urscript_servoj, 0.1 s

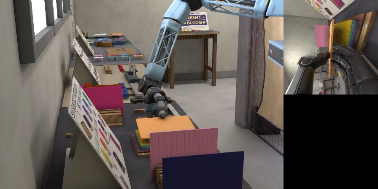R joints 24 75 31 97 47 60 27, 633 262 82, -24 95 -21, 6 -20 -98, 0, tips 0 -12 175, 30 11 177, 0 11 177, -30 10 178. Torso joints 588. Camera 561 1594 526, 11 -96 -26, -99 -10 -2
servoj([0.4177, 1.3006, 0.5387, 1.6898, 0.8288, 1.0490, 0.4799])
rq_move(255)
set_thumb([0.000, -0.012, 0.175])
set_index([0.030, 0.011, 0.177])
set_middle([0.000, 0.011, 0.177])
set_ring([-0.030, 0.010, 0.178])
set_torso([0.588])

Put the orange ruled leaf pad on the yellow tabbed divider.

servoj([0.4154, 1.3075, 0.5378, 1.6829, 0.8278, 1.0499, 0.4793])
set_thumb([0.000, 0.008, 0.165])
set_index([0.030, 0.000, 0.173])
set_middle([0.000, 0.001, 0.173])
set_ring([-0.030, -0.002, 0.172])
